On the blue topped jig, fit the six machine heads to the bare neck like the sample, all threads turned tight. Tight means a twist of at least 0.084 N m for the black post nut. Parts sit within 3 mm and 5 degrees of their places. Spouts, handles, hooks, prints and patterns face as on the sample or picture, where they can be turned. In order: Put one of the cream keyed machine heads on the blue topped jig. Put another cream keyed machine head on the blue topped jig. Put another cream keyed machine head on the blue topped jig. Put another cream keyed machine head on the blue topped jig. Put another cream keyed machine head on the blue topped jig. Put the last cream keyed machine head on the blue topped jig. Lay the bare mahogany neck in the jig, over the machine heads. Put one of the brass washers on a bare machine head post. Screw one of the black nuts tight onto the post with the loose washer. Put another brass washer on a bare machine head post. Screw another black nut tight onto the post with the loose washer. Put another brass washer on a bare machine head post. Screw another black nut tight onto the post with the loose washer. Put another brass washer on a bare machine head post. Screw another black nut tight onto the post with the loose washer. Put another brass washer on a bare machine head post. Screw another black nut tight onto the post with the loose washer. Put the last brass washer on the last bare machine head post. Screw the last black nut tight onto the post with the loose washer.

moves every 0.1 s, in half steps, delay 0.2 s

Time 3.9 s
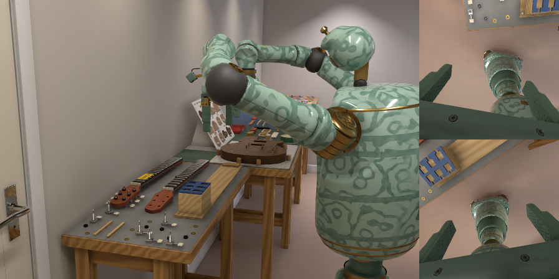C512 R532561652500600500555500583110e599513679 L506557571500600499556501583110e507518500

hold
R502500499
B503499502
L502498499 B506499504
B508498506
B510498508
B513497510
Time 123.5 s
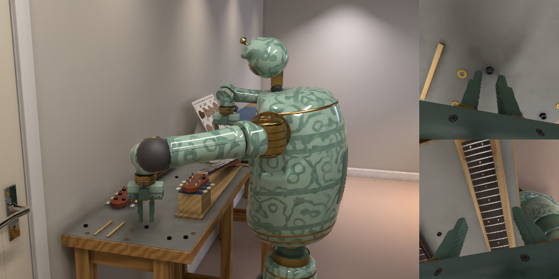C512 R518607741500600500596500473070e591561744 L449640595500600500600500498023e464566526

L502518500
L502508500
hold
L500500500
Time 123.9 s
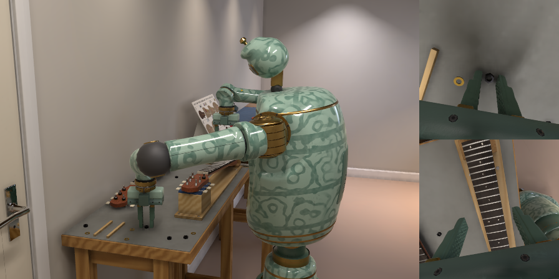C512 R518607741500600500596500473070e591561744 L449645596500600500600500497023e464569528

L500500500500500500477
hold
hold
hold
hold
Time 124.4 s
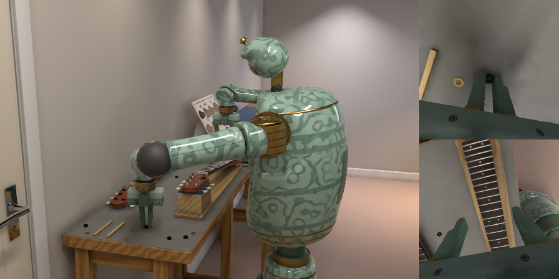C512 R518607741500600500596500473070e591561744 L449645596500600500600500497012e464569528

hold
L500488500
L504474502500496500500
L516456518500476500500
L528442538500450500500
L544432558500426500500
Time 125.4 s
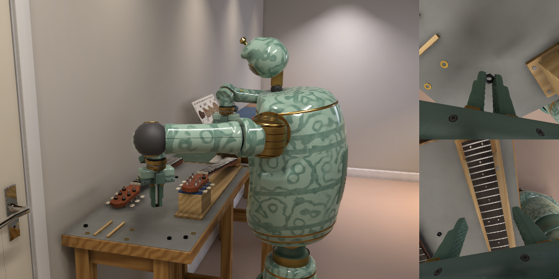C512 R518607741500600500596500473070e591561744 L458628608499600500588501548012e461555537

L560434576502400498500
L560448576502400498500
L558460576502400500500
L554476570500406500500
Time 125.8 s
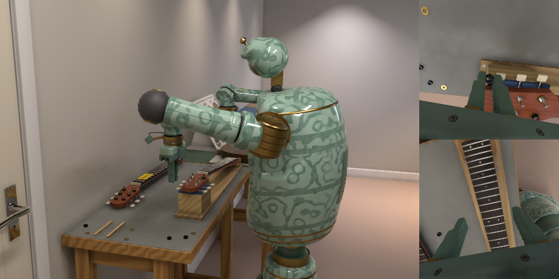C512 R518607741500600500596500473070e591561744 L471613624500600499530501595012e462537555

L548486562502418498500
L534494546502440498500
L522498528502462500500
L510500512502482500500
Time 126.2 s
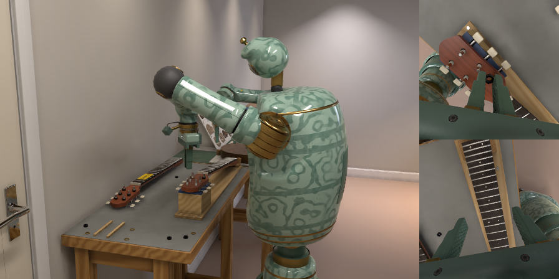C512 R518607742500600500596500473070e591561744 L483607639500600499461501592012e471523574

hold
L500498498500500500500
hold
L502500500
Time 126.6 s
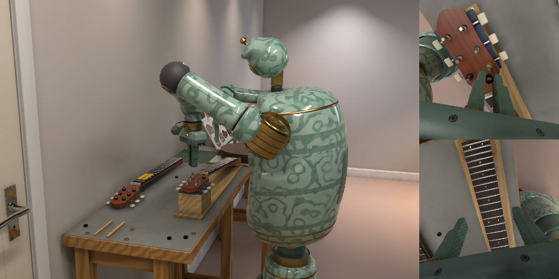C512 R518607741500600500596500473070e591561744 L485607643500600500445500583012e474521578

L500506500
L500514498
L500526498
L500532498
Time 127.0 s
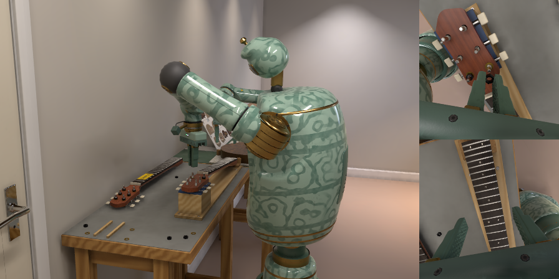C512 R518607741500600500596500473070e591561744 L485607643500600499445500584012e474522579

L500532500
L500526500
L502518500
L500508498
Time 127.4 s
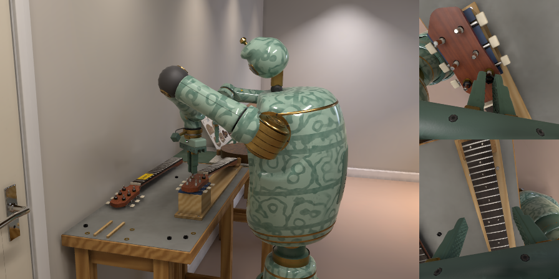C512 R518607741500600500596500473070e591561744 L485614643500600499445501584012e473525580

L500504498
L500500498500506500500
L500500498500544500500
L500500498500584500500
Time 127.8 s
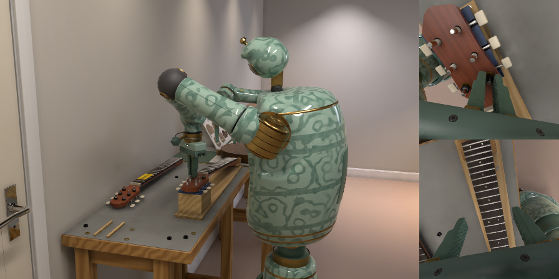C512 R518607741500600500596500473070e591561744 L485616643500600499445500584012e472526581

L500500498500602500500
L500500500500606500500
L500502500500606500500
L500502500500604500500
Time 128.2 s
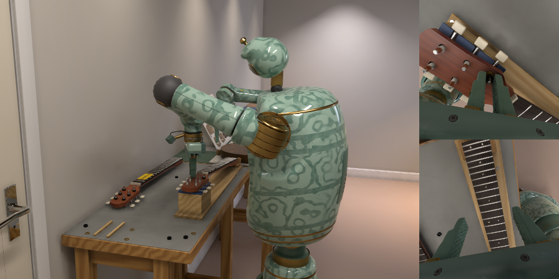C512 R518607741500600500596500473070e591561744 L485616643500600499495501600012e469533579

L500502498500604500500
L500502498500606500500
L500502500500606500500
L500502500500604500500
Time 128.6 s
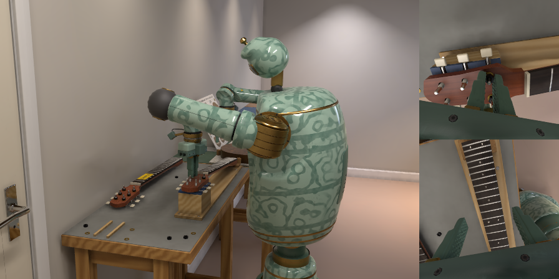C512 R518607741500600500596500473070e591561744 L485616643500600499569500573012e465542576

L500502498500604500500e492548494
L500502498500606500500
L500502498500606500500
L502502498498604500500
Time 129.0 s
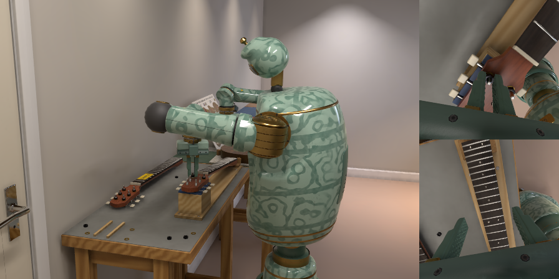C512 R518607742500600500596500473070e591561744 L485616643500600500600500501012e463551575

L502502498498604502500
L502504498500606500500e502548502
L500504498500606498500
L500504498498606500500
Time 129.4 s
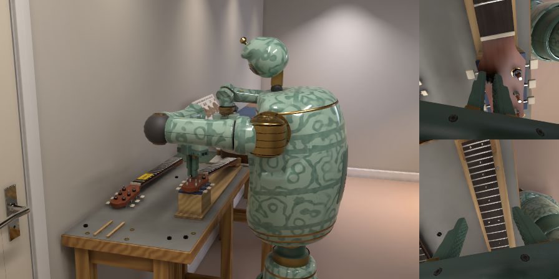C512 R518607742500600500596500473070e591560744 L485616643500600499570500428012e462559575

L502504498498606500500e506544504
L502504498498604500500
L502504498500604500500
L502504498500606500500e510544504
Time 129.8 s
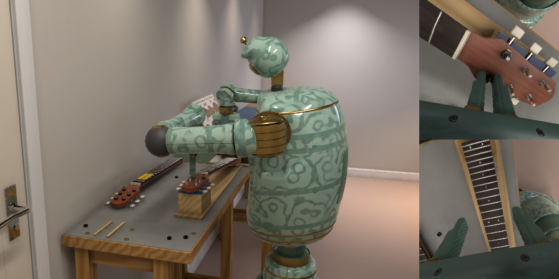C512 R518607742500600500596500473070e591560744 L485616644500600499496499400012e463569575

L500504498498606500500
L500504498498606498500e514542508
L500506498498606500500
L502506498498606500500e508520504
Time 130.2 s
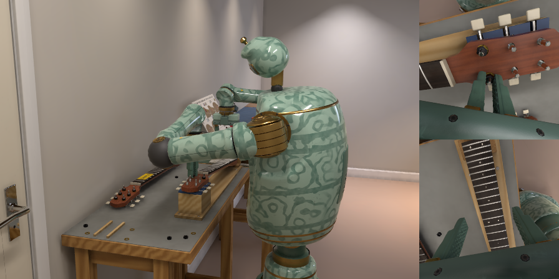C512 R518607742500600500596500473070e591560744 L485616644500600500425500434012e465578576

L502506498498606500500e502506502
L500506498498606500500e500504500
L500506498498604498500e502504500
L500506498498604498500
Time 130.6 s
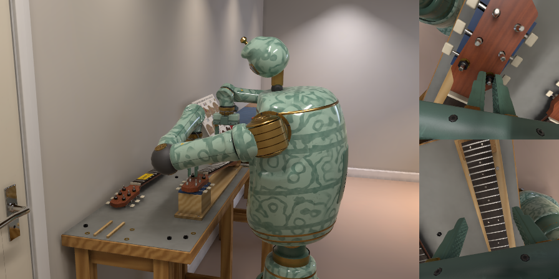C512 R518607741500600500596500473070e591560744 L485616644500600500400500509012e467582577

L502506498500606500500
L502506498500600500500
L502506498498560500500
L500506500498520500500
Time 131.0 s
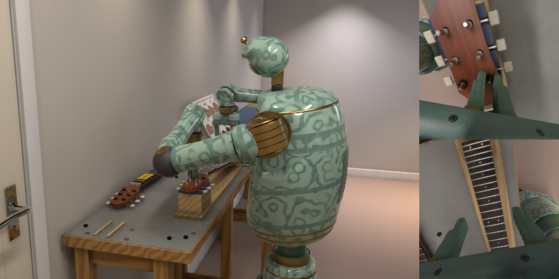C512 R518607741500600500596500473070e591560744 L486616644500600500437500578012e468585577

hold
hold
L500500500500500500500
hold
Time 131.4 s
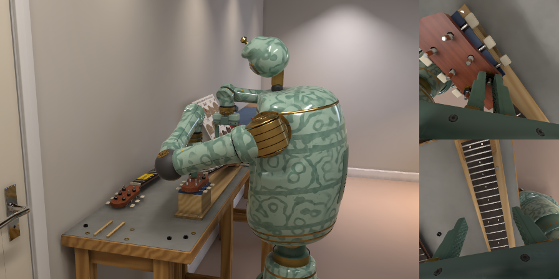C512 R518607741500600500596500473070e591560744 L486616644500600499460500592012e469587578

hold
hold
L500500500500500500500
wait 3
L500500500500500500510
L500502498500496500508
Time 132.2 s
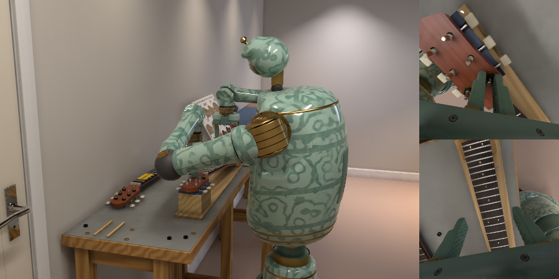C512 R518607741500600500596500473070e591560744 L486616644500600499461501592012e469587578

L502504498500488500500
L502502498500474500500
L500498500500458502500
L500498500500432502500
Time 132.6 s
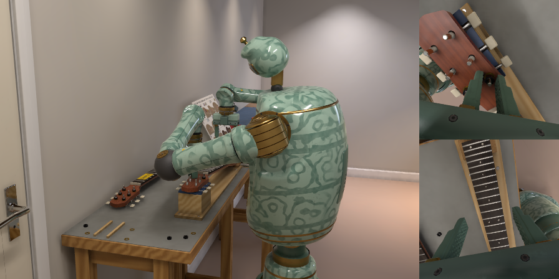C512 R518607741500600500596500473070e591560744 L486617644500600499455501589020e469587578

L500498498500410500500
L500498498502402500500e488470492
L500498500502400500500
L500500500500400500500
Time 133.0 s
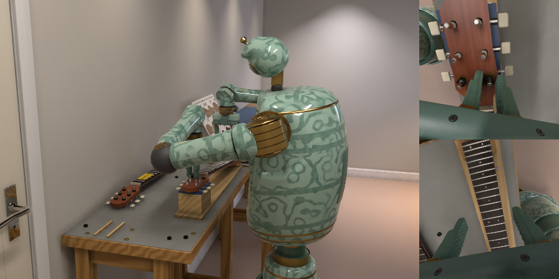C512 R518607741500600500596500473070e591560744 L485616644500600499414500551020e466581577

L500498500500400500500
L500498500500400500500e492466496
L502498498500400500500
L502498498502400502500
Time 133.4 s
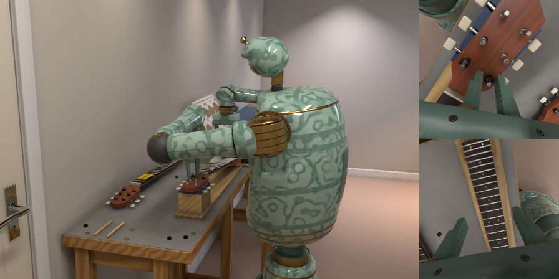C512 R518607742500600500596500473070e591560744 L485617644500600499403500477020e464573575

L500498500502400502500
L500498500500400500500
L500498500500400500500e498468500
L502498500500400500500
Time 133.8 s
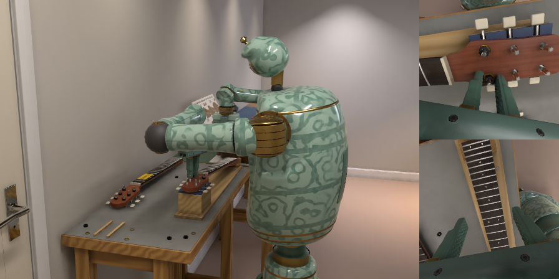C512 R518607741500600500596500473070e591560744 L485617643500600499446499416020e463565575

L502500498500400500500
L500498500502400500500
L500498500502400500500
L500498500500400500500
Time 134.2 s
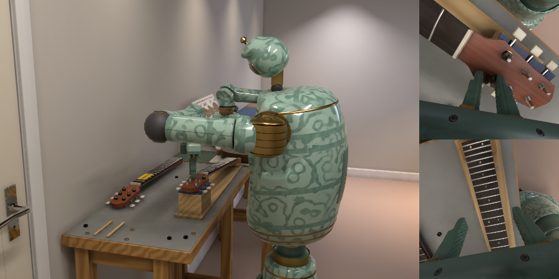C512 R518607741500600500596500473070e591560744 L485617643500600499520499402020e462557575

L502498500500400500500
L502498500500400500500
L500498498500400500500
L500498498502400500500
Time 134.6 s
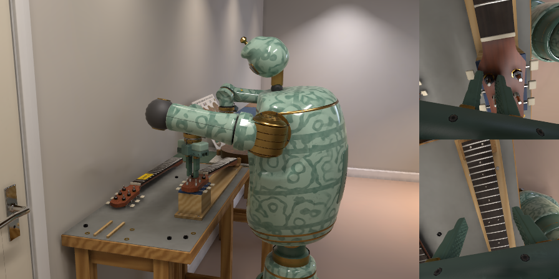C512 R518607741500600500596500473070e591560744 L485617643500600499583500444020e464548576

L502498500502400500500
L502498500500400498500
L500498500500402498500
L500498500500410500500
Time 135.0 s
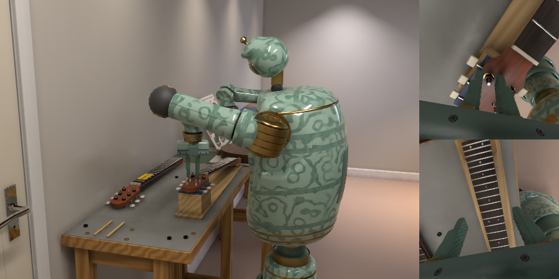C512 R518607741500600500596500473070e591560744 L485617643500600499598501517020e466539577

L502498498500422500480
L502500498500444500500
L500500500500466500500
L500500500500484500500
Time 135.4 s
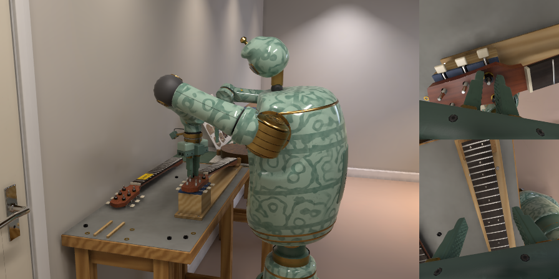C512 R518607741500600500596500473070e591560744 L485617643500600499568501573012e470531579

hold
hold
L500500500502500500500
hold
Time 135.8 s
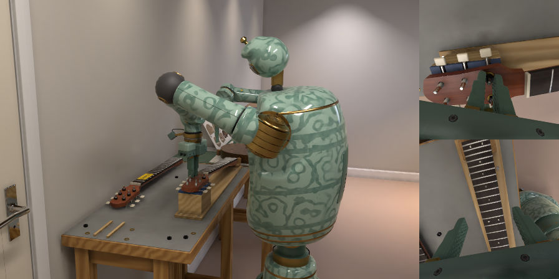C512 R518607741500600500596500473070e591560744 L485617643500600499560501580012e471529580

hold
L500500500500528500500
L500500500500558500500
L500500500500580500500
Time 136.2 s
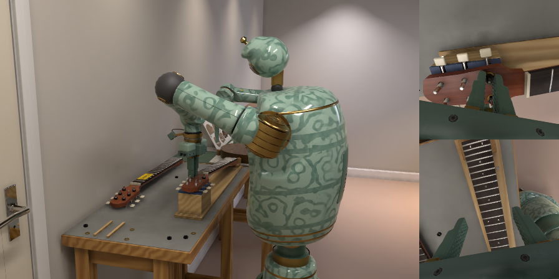C512 R518607741500600500596500473070e591560744 L485617643500600499562500578012e470529580

L500502498500598500500
L500502498500606500500
L500502500500606500500
L500502500500606500500
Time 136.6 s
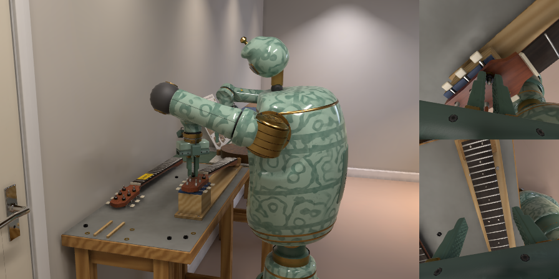C512 R518607741500600500596500473070e591560744 L485616643500600499597500524012e467536578

L500502500500608500500
L500502500500608500500
L500502500500606500500
L500502498500606500500
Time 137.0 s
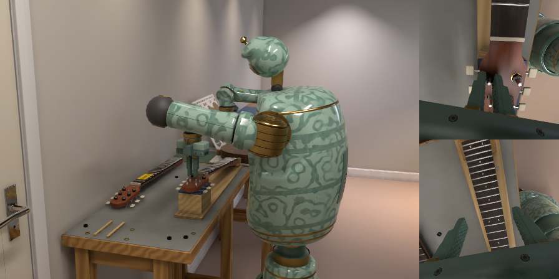C512 R518607741500600500596500473070e591560744 L485616643500600499584499445012e464546576

L500504498500608500500
L500504498500608500500
L500504498500608500500e498548498
L500504498500608500500
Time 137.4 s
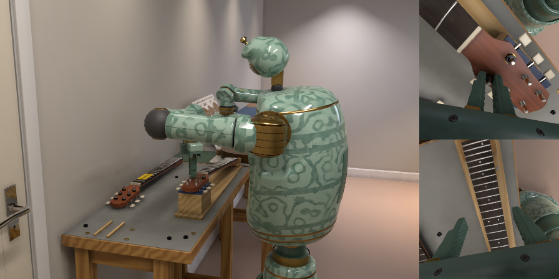C512 R518607742500600500596500473070e591560744 L485616643500600499517499401012e463555575

L502504498498606500500
L502504498498606500500
L500504498500608500500e506550502
L500504498500608500500
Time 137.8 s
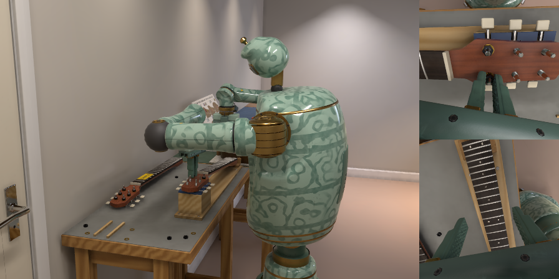C512 R518607742500600500596500473070e591560744 L485616644500600499439499420012e462564575

L502504498498608500500
L502504498498608500500
L502506498498608498500e514548506
L502506498498608498500
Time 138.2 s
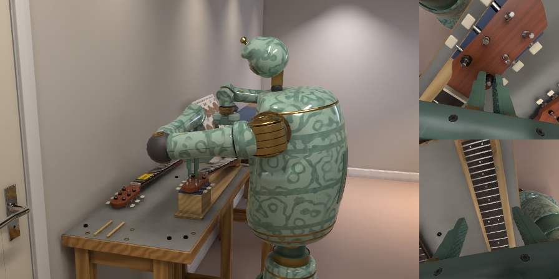C512 R518607742500600500596500473070e591560744 L486616644500600499400500491012e464573575

L502506498500608500500
L502506498500608500500
L500506498498600498500e518540508
L500506498498562498500
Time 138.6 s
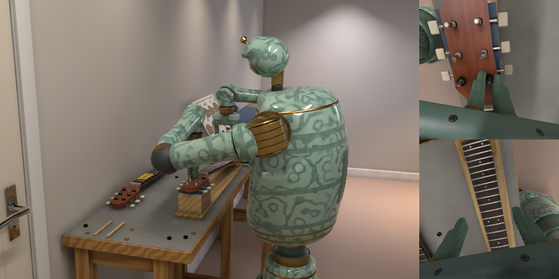C512 R518607741500600500596500473070e591560744 L486616644499600500426500567012e467582576

hold
hold
hold
L500500500500500500500
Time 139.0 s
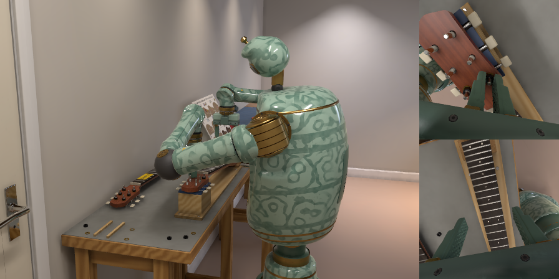C512 R518607741500600500596500473070e591560744 L486616644500600500456500590012e469587578

hold
hold
hold
L500500500500500500500
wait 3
L500502498500496500510
L502504498500488500508
L502504498500474500500
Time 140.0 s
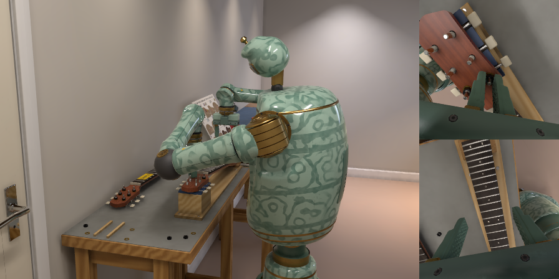C512 R518607741500600500596500473070e591560744 L486616644500600500456500590012e469587578

L500500500500458502500
L500498500500432502500
L500498498500408500500
L500498498500398500500e488466494
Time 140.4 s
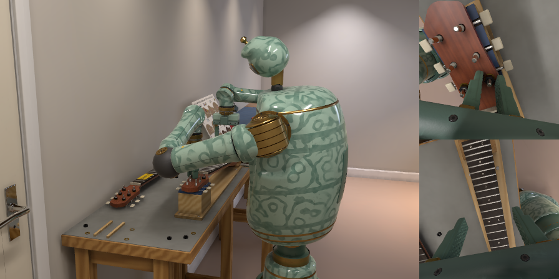C512 R518607741500600500596500473070e591560744 L486617644499600499434500575020e468585577

L502498500500396500500
L500498500502396500500
L500498500502396500500
L500498500500396500500
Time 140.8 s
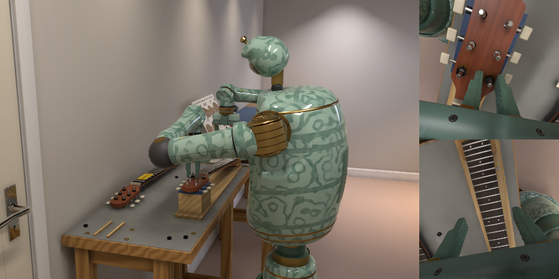C512 R518607741500600500596500473070e591560744 L486617644500600499400500507020e465577576

L500498500500398500500e494466498
L500498500500398500500
L500498498500396500500
L500498498500396502500
